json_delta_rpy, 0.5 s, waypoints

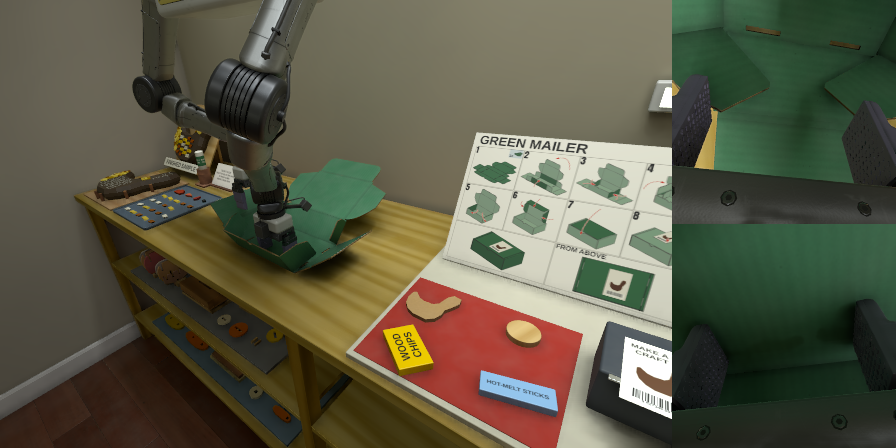R -18 -7 15, 0 0 -100, -12 -99 0, 90. L 64 134 102, -5 -3 -100, -99 12 4, 94. Base. Camera -560 -604 478, 72 53 -45, 56 -82 -7

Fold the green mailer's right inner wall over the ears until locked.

{"right": {"position": {"x": 0.3, "y": -0.8, "z": -5.9}, "rotation": {"roll": -0.2, "pitch": 0.0, "yaw": 0.2}}, "left": {"position": {"x": -16.4, "y": 2.4, "z": -5.5}, "rotation": {"roll": 0.3, "pitch": 1.8, "yaw": 0.1}}, "base": {"forward": -0.1, "left": 0.0, "turn_left": 0.0}}
